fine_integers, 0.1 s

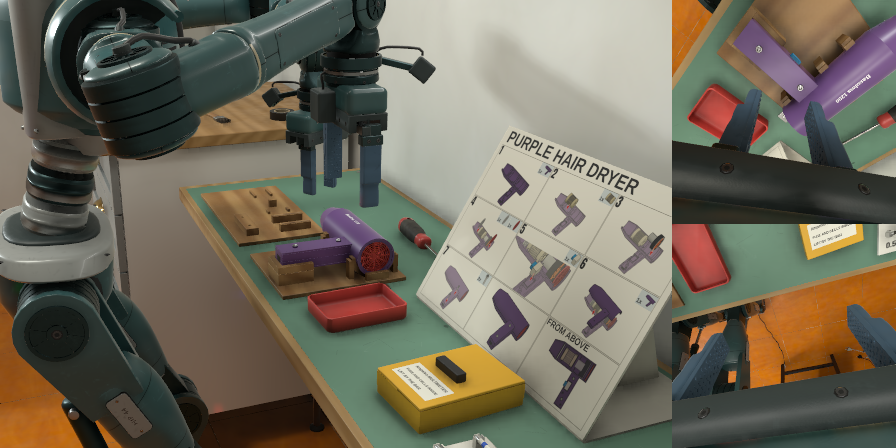R 287 -390 256, 0 0 -100, 0 -100 0, 110. L 355 -75 156, 0 0 -100, 84 54 0, 42. Base. Camera -47 -1270 543, 32 88 -34, 94 -34 0
28730,-39029,25614,-31393,8,-56,11000,35490,-7517,15632,15124,27523,-12,4165,0,0,0

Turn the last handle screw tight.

28747,-39014,25622,-31396,6,-59,11000,34418,-7558,16832,15132,27565,-8,4939,-12,4,0
